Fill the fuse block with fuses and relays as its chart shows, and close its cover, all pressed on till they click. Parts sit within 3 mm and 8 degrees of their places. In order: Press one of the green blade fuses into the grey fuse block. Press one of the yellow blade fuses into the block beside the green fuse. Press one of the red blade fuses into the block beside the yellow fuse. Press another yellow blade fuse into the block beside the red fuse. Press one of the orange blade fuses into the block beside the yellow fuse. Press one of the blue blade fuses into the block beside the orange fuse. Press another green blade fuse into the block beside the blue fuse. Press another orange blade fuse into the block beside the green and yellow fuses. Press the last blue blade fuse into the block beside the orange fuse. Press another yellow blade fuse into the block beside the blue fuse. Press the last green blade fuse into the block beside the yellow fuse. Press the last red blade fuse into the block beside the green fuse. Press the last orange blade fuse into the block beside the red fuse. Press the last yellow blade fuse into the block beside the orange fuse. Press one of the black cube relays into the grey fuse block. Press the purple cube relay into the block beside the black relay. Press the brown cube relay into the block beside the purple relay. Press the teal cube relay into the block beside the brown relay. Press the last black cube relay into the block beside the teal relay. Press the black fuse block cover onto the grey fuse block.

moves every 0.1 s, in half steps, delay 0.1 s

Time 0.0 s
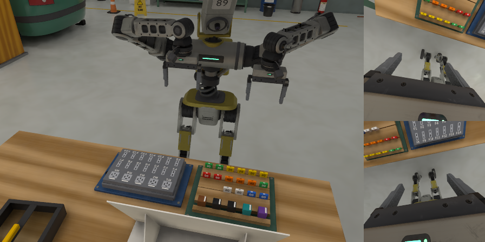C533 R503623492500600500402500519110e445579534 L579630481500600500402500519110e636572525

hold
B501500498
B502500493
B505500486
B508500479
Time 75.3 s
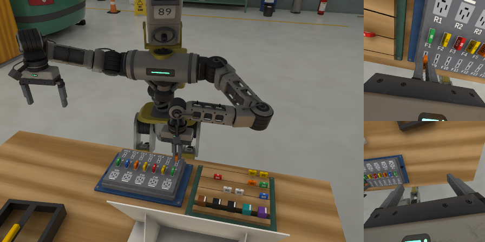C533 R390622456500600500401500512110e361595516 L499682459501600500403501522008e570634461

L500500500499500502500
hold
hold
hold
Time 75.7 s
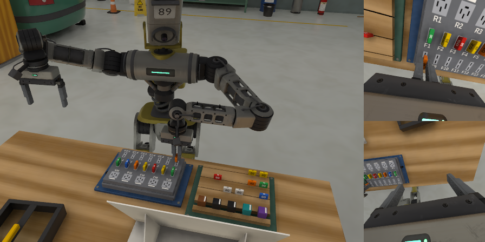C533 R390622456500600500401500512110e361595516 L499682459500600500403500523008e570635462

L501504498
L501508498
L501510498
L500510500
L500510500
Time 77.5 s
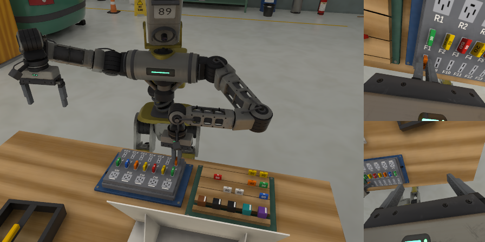C533 R390623457500600500401500512110e361596516 L499687458500600500403500523008e570637462

L500498500500500500500
hold
L498498499
L500490500
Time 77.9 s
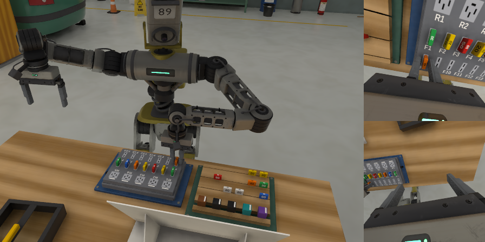C533 R390622457500600500401500512110e361595516 L499687459500600500403500523021e570637462

L500480500
L500466500
L502458499
L512464493500492500500
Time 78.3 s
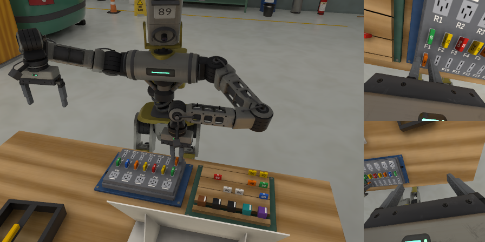C533 R390622456500600500401500512110e361595516 L499683458500600500403500523021e570635462

L527476487500484500500e522482509
L549486475500472500500e544482521
L569492464500458500516e561484535
L591496454500446500500
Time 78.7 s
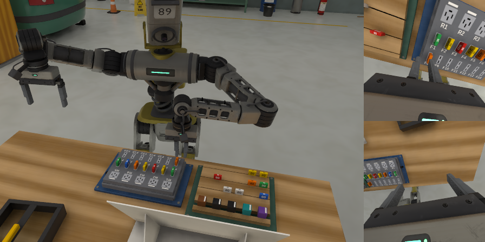C533 R390622456500600500401500512110e361595516 L505677456500600500401500511021e576631464

L605498448500438500500
L612500446500434500500
L615500445500432500500
L613500444501432498500
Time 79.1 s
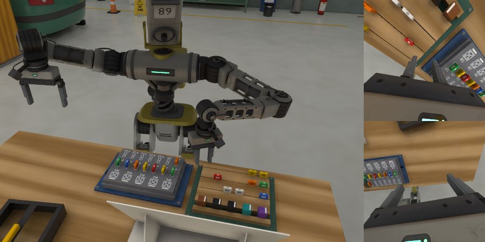C533 R390622456500600500401500512110e361595516 L526676445500600500405499467037e591629476

L613500444501434498500
L613500444500434500500
L610500445500434500500
L603504449500440500500
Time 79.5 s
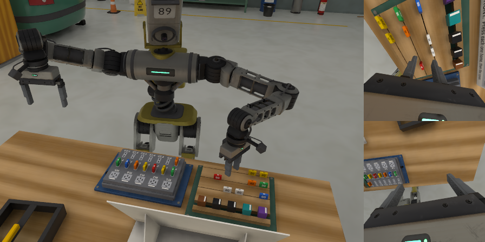C533 R390622456500600500401500512110e361595516 L551676433500600500433500426037e599627486

L591508454498448499500
L571518465499458498500e503494503
L552528474501468498500
L532538483500480500500
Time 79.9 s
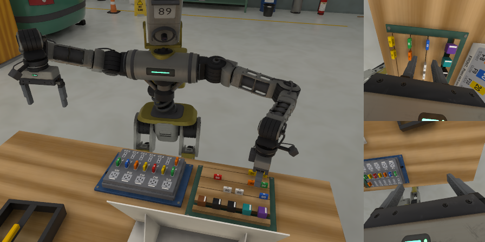C533 R390622456500600500401500512110e361595516 L570678424500600500467500406037e601626489

L517546491498490499500
L507532496498496499500
hold
hold
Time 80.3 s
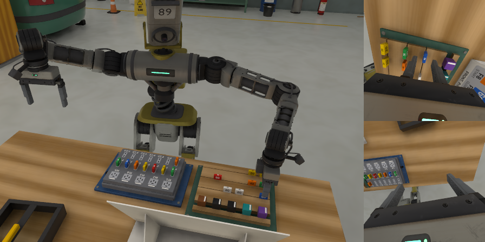C533 R390622456500600500401500512110e361596516 L575686421500600500477500403037e601628488

hold
L500518500
L500534500
L500538500
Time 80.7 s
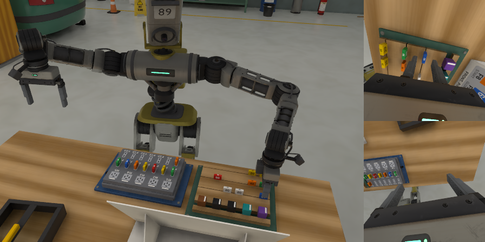C533 R390622456500600500401500512110e361596516 L575687421500600500477500403037e601628488

L500528500500500500463
L500516500
hold
hold
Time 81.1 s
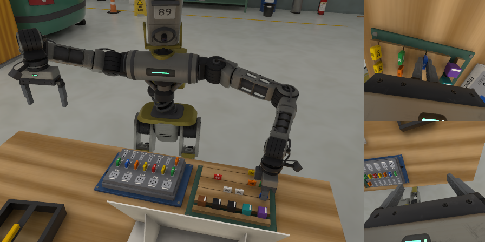C533 R390622456500600500401500512110e361596516 L575693421500600500477500403008e600630488

L500500500
L500488500
L500472500
L500452500
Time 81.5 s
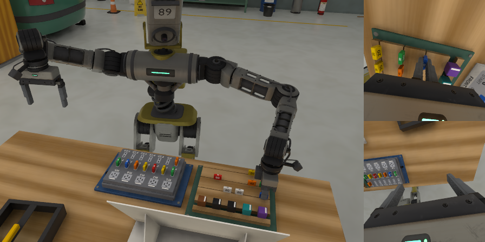C533 R390622456500600500401500512110e361596516 L575692421500600500477500403008e600630488

L498438501
L488436505500506500500
L474444511501514498500
L454456522501524498500
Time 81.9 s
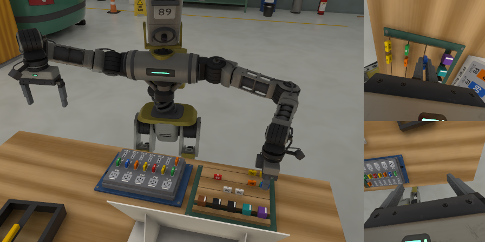C533 R390622456500600500401500512110e361596516 L574679422500600500474499403008e601627489

L432468532502536501500
L413482541502546501500
L396492546500554500500e489498482
L391498551500558500500e483498474
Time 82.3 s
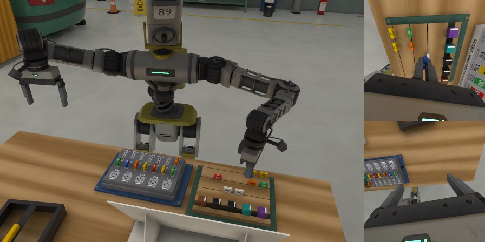C533 R390622456500600500401500512110e361596516 L558673429501600500448500415008e600626487

L391498551502558501500
L393500551502556501500
L393500551501556502500
L391500551501558502500
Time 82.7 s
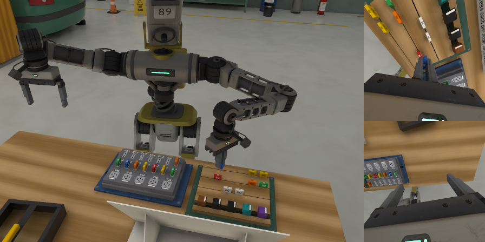C533 R390622456500600500401500512110e361596516 L534673440501600500417500444008e595627480

L391500551500558500500
L391500551500558500500
L393502550500556500500
L403504546500552500500e419506451
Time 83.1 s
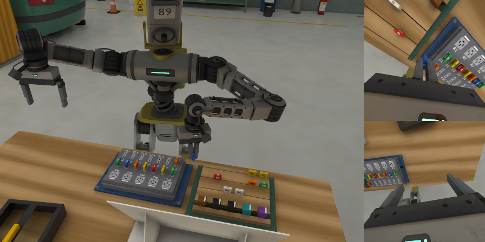C533 R390622456500600500401500512110e361595516 L511673451500600500401500485008e582629468

L413506541502546501500e427502459
L432516532501536502500
L449526524499526502500
L466536515499518502500
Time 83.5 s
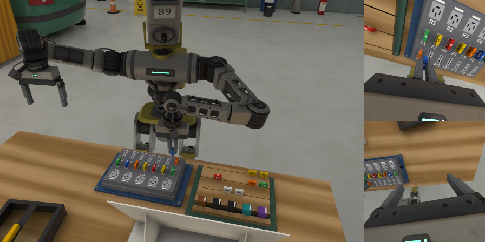C533 R390623456500600500401500512110e361596516 L494676459500600500401500516008e566631459

L481542509500510500500
L493530504500504500500
hold
hold
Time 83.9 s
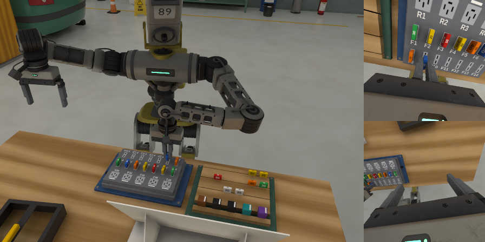C533 R390622456500600500401500512110e361595516 L490682460500600500403500523008e561635458

hold
L500502500
L501506498
L501510498
L500510500
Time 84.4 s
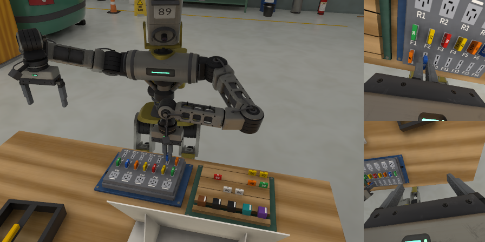C533 R390622456500600500401500512110e361595516 L490683460500600500403500522008e561635458

L500510500
L500512500
L500512500
L500514500
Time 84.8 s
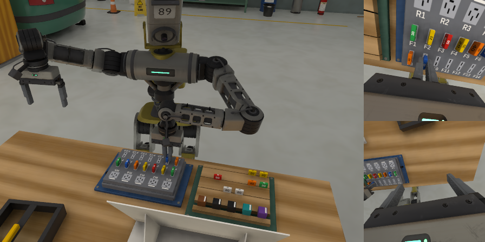C533 R390622457500600500401500512110e361595516 L490685460500600500403500523008e562636458

L500516500
L500518500
L500520500
L500522500
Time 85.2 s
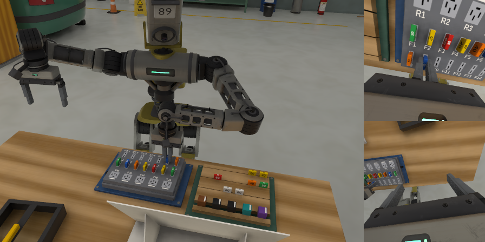C533 R390622457500600500401500512110e361595516 L490686460500600499403500523008e562637459

L500518500
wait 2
L500508500
L500502500500500500513
L500500500
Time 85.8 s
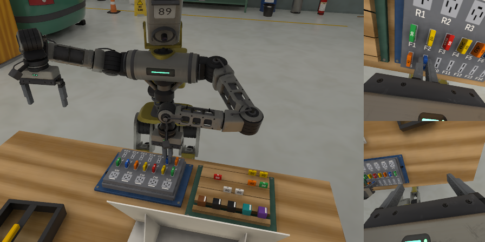C533 R390623457500600500401500512110e361596516 L490687460500600500403500523008e561637459

hold
hold
L500498500
L500490500
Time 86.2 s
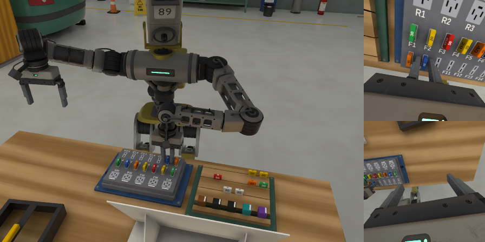C533 R390622457500600500401500512110e361595516 L490687460500600500403500523021e561638459

L500478500
L500466500
L502458501
L513464498500492500500
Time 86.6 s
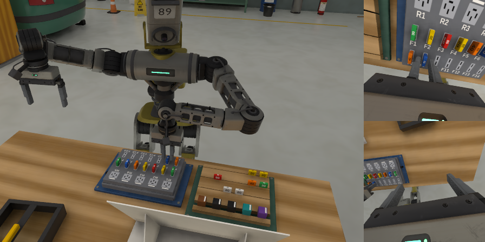C533 R390622456500600500401500512110e361595516 L490683460500600500403500523021e561636458

L528476496500484500500
L552486493502472501500
L574492489502458501516
L598496487500446500500e596484550
